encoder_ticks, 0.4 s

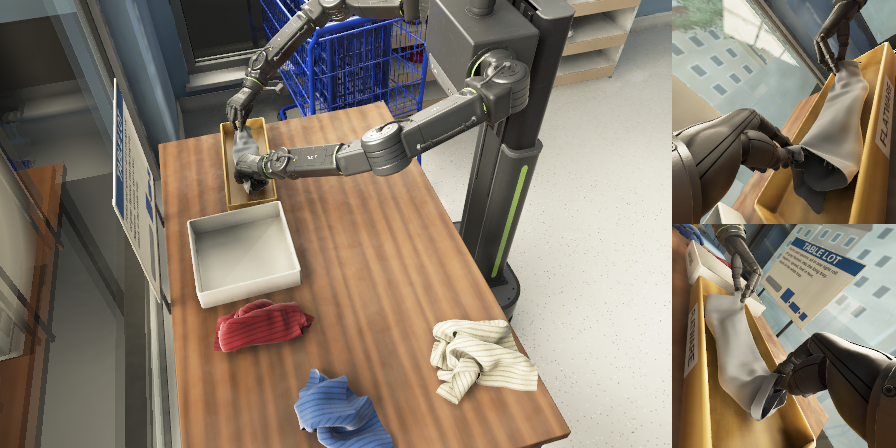R joints 83 44 -119 62 13 24 75, 664 -244 875, 30 28 -91, 65 64 41, 0, tips 11 35 105, 18 44 106, 1 42 107, -11 39 102, -23 40 91. L joints 80 16 -114 61 39 -2 57, 676 -21 875, 29 -29 -91, -66 63 -41, 0, tips 14 -39 104, 19 -48 107, 4 -32 102, -10 -38 102, -23 -40 91. Torso joints 733. Base. Camera 680 1145 1906, -14 -66 -74, -97 25 -3
2988,2547,699,2751,2191,2326,2897,0,11,35,105,18,44,106,1,42,107,-11,39,102,-23,40,91,2964,2229,753,2747,2494,2021,2692,0,14,-39,104,19,-48,107,4,-32,102,-10,-38,102,-23,-40,91,733,0,0,2048

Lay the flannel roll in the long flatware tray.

2951,2525,718,2701,2199,2345,2880,0,18,72,83,15,21,94,5,29,99,-11,39,102,-23,40,91,2945,2209,745,2701,2495,2045,2690,0,18,-73,83,15,-23,95,5,-28,99,-10,-38,102,-23,-40,91,733,0,0,2048
